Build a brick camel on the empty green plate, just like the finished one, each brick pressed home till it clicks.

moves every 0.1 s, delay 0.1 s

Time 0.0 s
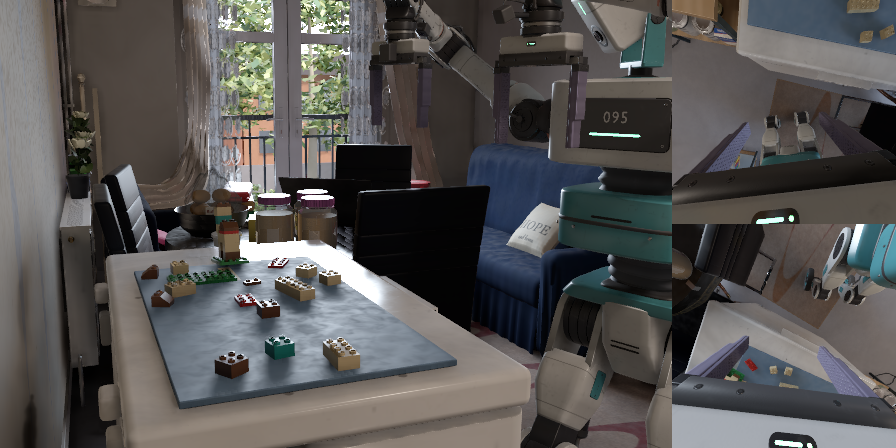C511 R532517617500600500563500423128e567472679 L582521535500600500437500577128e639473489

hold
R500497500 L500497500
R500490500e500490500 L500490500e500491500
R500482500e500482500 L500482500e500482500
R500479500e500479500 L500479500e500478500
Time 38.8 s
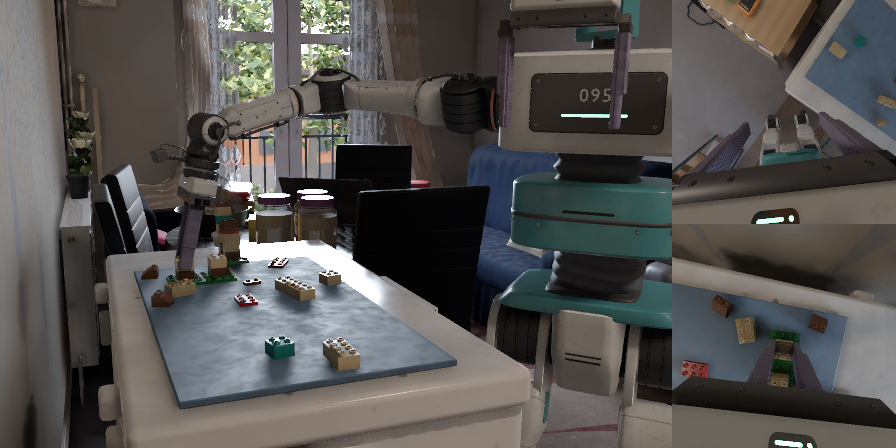C511 R425583570480598491461500592030e497499619 L573511477500600500411500546128e643463457

hold
hold
R500504500
R500501500501500499515
R500500500
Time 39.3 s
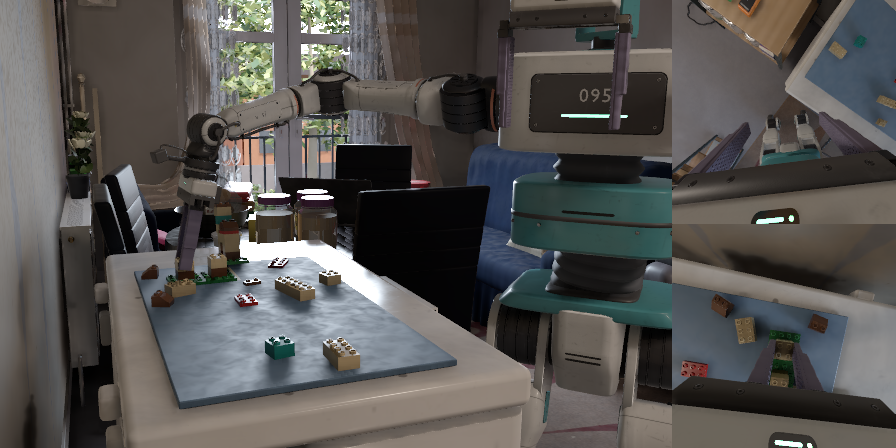C511 R425583570481598492461500592030e496500619 L573512477500600500411500546128e643463457

R500500500500500500500
hold
hold
hold
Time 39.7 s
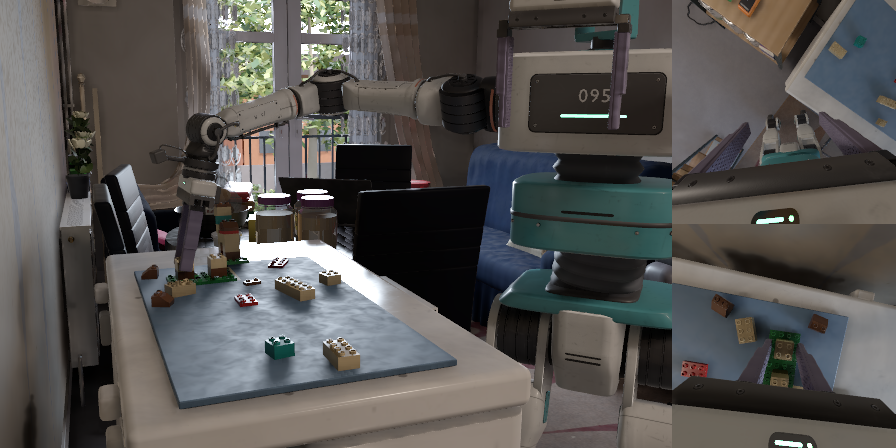C511 R425583570481598492461500592045e496499619 L573511477500600500411500546128e643463458

R500498501
R500488500
R502476499500501500500
R509465497500507499500
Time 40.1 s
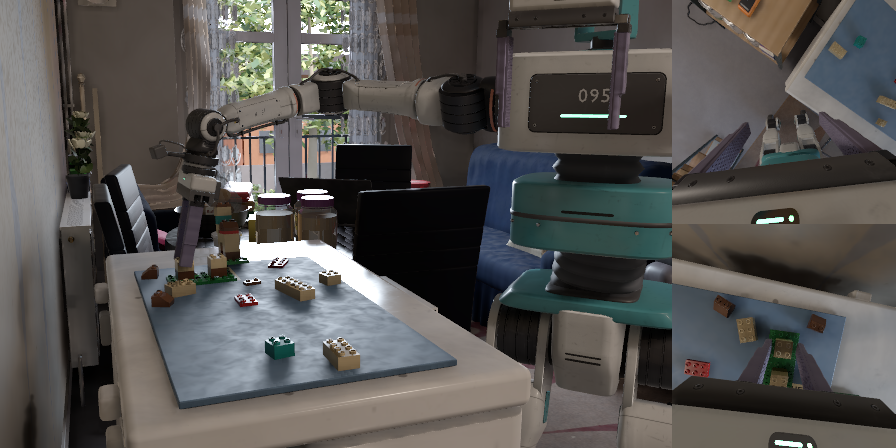C511 R425578570481598492461500592045e497499620 L573511477500600500411500546128e643463457

R519462494501514498500
R532474490501524496500e504498505
R544490485501533495500e503501504
R550499484500537494500
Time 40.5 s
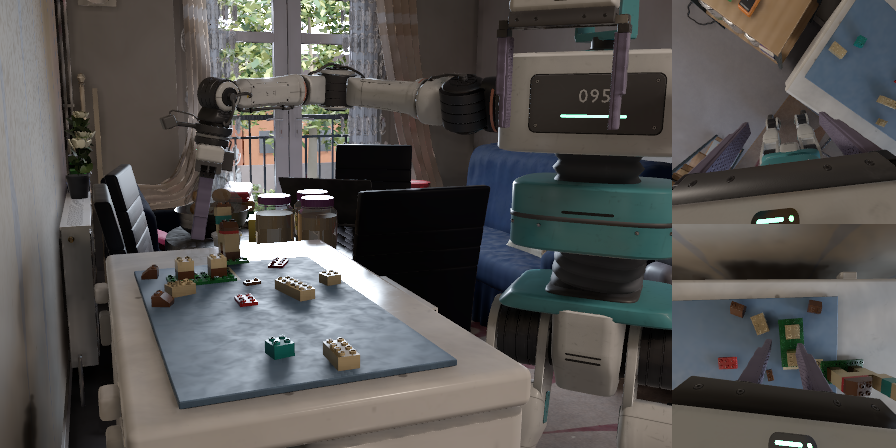C511 R438566565484599499495500600045e499498622 L573511477500600500411500546128e643463458

R551501484499538493500
R552501483498539493500
R552502481498538494500
R553504481497538494500
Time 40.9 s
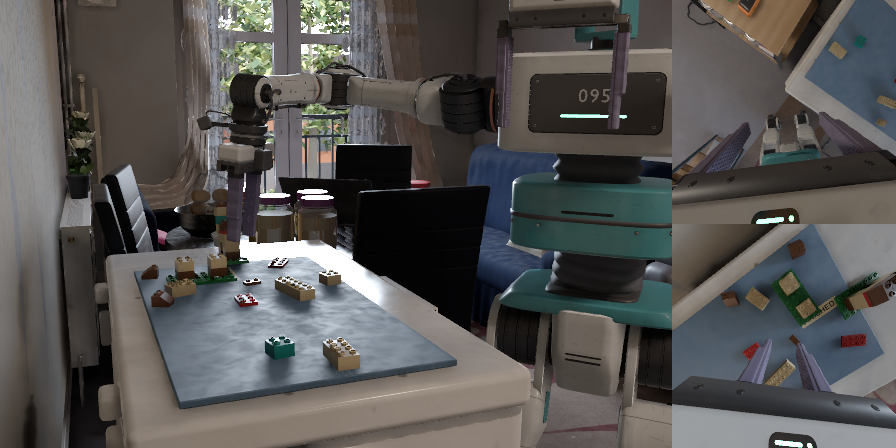C511 R461566558493600503550501587045e500497623 L573511477500600500411500546128e643463458

R551509481496536494500
R541520485497528496500
R529532489498519497500e498505499
R516532493498510498500e497504496
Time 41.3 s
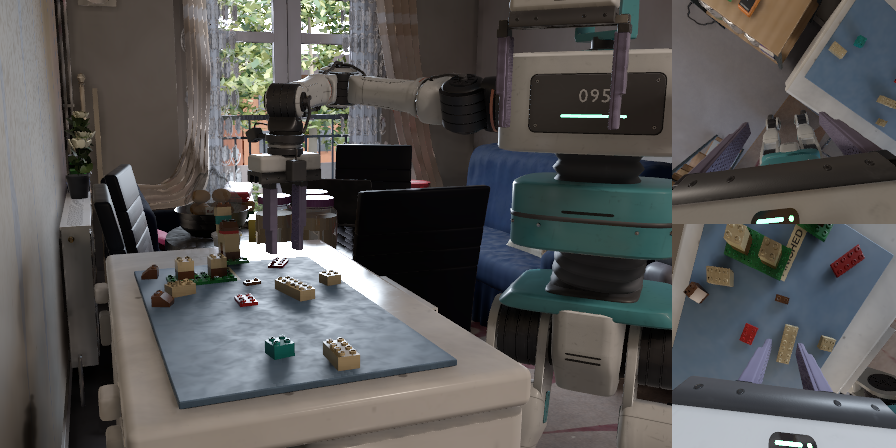C511 R478575552499600501582501558045e500497623 L573511477500600500411500546128e643463458

R507525497e498501498
R503514500
hold
hold
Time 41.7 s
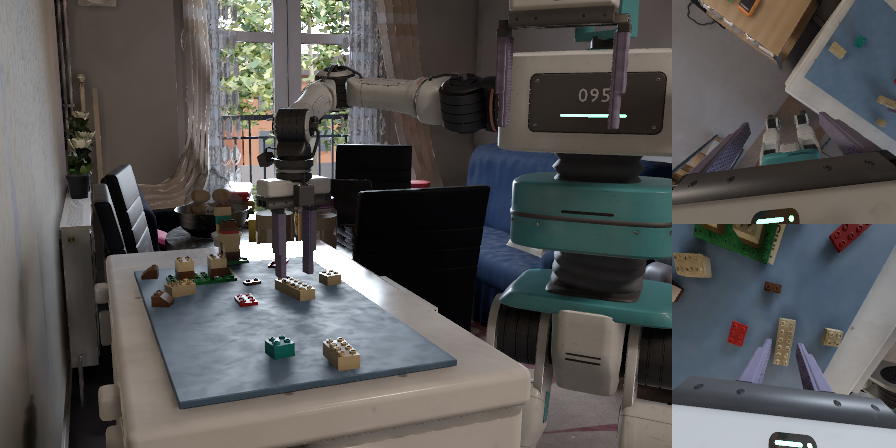C511 R480582551500600500583501556045e499497622 L573511477500600500411500546128e643463457

R499500500
R499502500
R500509500
R500517500
R500518499500501500500
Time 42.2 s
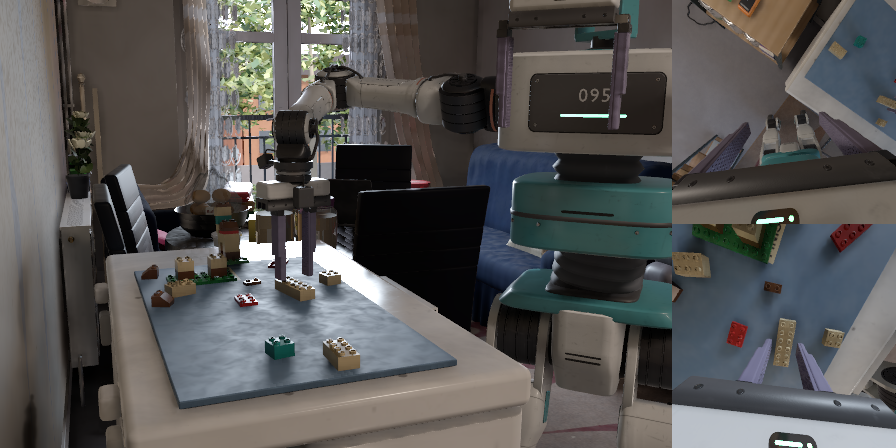C511 R480584551500600500583501556045e498498621 L573511477500600500411500546128e643463457

R500515499500501500476
R500508500500500500500
hold
hold
